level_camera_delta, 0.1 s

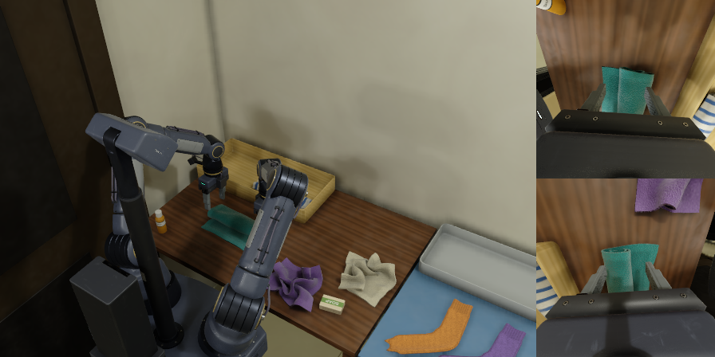R -64 1288 1357, -7 99 -9, -57 -11 -81, 70. L -255 1288 1491, -6 99 -8, 57 10 82, 70. Base. Camera 1376, -3 63 78, 100 5 0

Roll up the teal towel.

R500500500500500500500 L500500500500500500500 B500500500
